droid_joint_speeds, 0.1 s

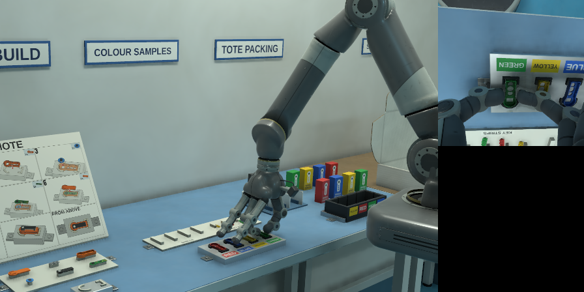R joints 0 25 11 127 -10 32 -76, 478 93 24, 1 7 -100, 19 98 7, 17, tips 0 -21 158, 30 124 158, 0 19 160, -30 122 160. Torso joints 702. Camera -378 1419 605, 59 -78 -21, -79 -61 3

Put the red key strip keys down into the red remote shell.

[-0.03, -0.12, -0.02, -0.06, 0.00, 0.20, 0.09, 0.86, 0.000, -0.036, 0.000, 0.000, 0.000, 0.000, 0.000, 0.041, 0.000, 0.000, 0.000, 0.000, -0.001]
